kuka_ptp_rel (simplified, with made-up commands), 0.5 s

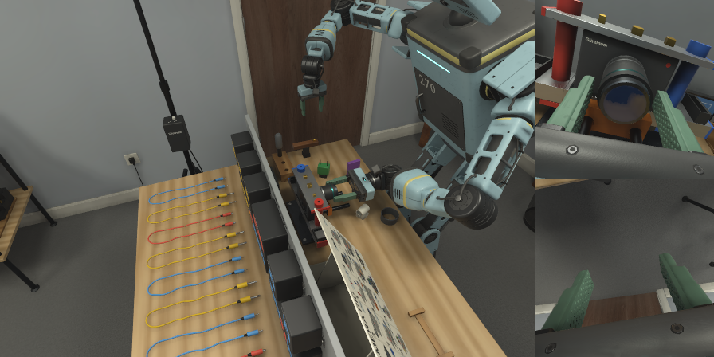R joints 123 64 -123 114 -94 68 -45, 425 -344 124, 0 0 -100, 100 7 0, 69. L joints 70 35 -102 107 -47 -84 -66, 523 139 115, 100 0 1, 0 -100 7, 61. Torso joints 452. Base. Camera 857 885 937, -12 -73 -68, -97 24 -9

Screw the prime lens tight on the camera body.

R: PTP_REL {A1 0.10, A2 0.05, A3 0.03, A4 0.07, A5 0.01, A6 0.07, A7 0.02}
L: PTP_REL {A1 -9.63, A2 0.49, A3 11.96, A4 0.00, A5 -4.93, A6 6.26, A7 54.23}
